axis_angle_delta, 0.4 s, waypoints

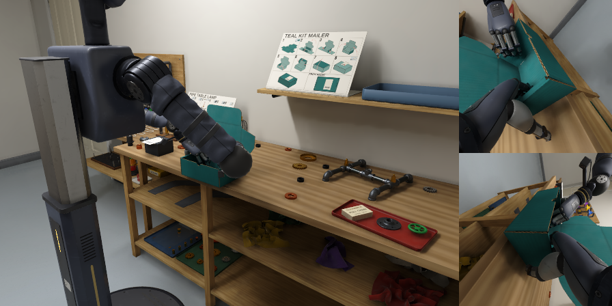R 533 -116 821, 64 2 -77, -3 100 0, 38, tips 18 29 125, 21 84 126, 3 79 125, -15 74 121, -31 89 109. L 529 120 801, 27 12 -95, -18 98 8, 94, tips 15 8 124, 21 -101 126, 4 -101 125, -13 -102 122, -28 -100 105. Base. Camera -461 -1004 1381, 70 64 -33, 67 -74 -1

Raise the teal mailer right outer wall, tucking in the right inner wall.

right position: 0.2 -0.1 -0.1; rotation: -0.22 0.33 -0.92 0.2; gripper: 0.5; thumb: 0.1 0.9 0.0; index: 0.1 -2.1 -0.2; middle: 0.1 -2.0 -0.6; ring: 0.2 -1.9 -0.6; little: 0.2 -1.0 0.1
left position: -0.4 0.7 -1.5; rotation: 0.93 0.34 -0.12 3.7; gripper: 8.0; thumb: 0.0 0.0 0.0; index: 0.5 1.6 0.4; middle: 0.0 0.0 0.0; ring: 0.0 0.0 0.0; little: 0.0 -0.1 0.0
base: 0.0 0.0 0.0
